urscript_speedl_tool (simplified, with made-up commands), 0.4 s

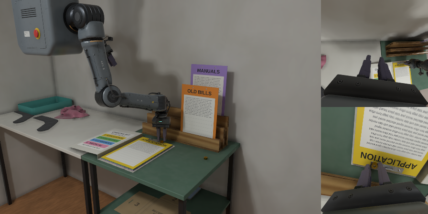R 0 556 1365, 1 100 0, -98 1 20, 23. L -305 169 1678, 43 87 25, 64 -10 -76, 24. Base. Camera 595, 0 26 96, 100 1 0

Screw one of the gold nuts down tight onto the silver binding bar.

right: speedl(in_tool([-0.001, 0.000, 0.016, 0.00, -0.01, -2.24]), a=5)
right: rq_move(193)
left: speedl(in_tool([0.000, 0.000, 0.000, 0.00, 0.00, 0.00]), a=5)
left: rq_move(191)
set_base([0.000, 0.000, 0.000])
